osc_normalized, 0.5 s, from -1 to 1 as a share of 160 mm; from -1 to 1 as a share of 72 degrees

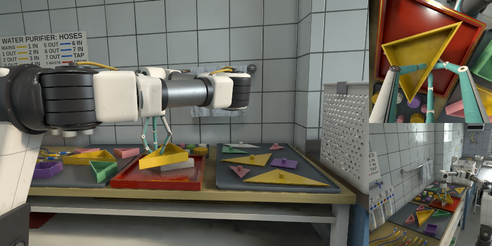R 496 -238 79, 0 0 -100, 21 98 0, 24, tips 0 -18 199, 16 9 200, -16 9 199. Base. Camera -361 -464 324, 98 13 -15, 12 -99 -4

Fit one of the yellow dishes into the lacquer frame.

[-0.002, 0.002, 0.001, 0.000, 0.000, 0.000, 0.85, 0.000, 0.035, -0.001, -0.028, -0.013, 0.002, 0.025, -0.013, 0.000, 0.000, 0.000, 0.000]
